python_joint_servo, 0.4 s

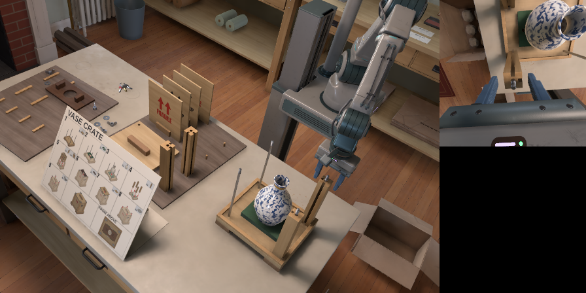R joints 59 28 -14 107 9 46 12, 226 -451 257, 0 1 -100, -100 0 0, 56. Torso joints 606. Base. Camera 380 -1308 1095, -39 61 -70, 76 63 13
arm.servo_j([1.034, 0.481, -0.236, 1.876, 0.160, 0.811, 0.212])
arm.gripper.move(0.056)
torso.move(0.606)
base.move(0.000, 0.000, 0.000)

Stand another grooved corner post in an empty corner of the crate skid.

arm.servo_j([1.094, 0.402, -0.273, 1.831, 0.140, 0.937, 0.139])
base.move(0.000, 0.000, -0.001)
